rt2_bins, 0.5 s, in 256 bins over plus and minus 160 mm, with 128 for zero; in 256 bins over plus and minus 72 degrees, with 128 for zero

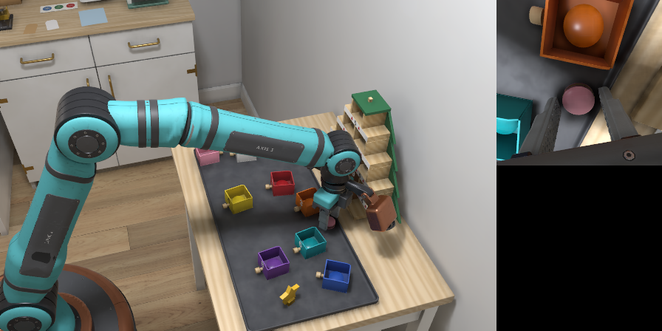R 849 1 26, -1 0 -100, 76 64 -1, 44. Camera 487 -849 1050, 13 72 -68, 98 -18 -1

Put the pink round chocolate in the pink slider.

0 127 128 139 128 128 128 183
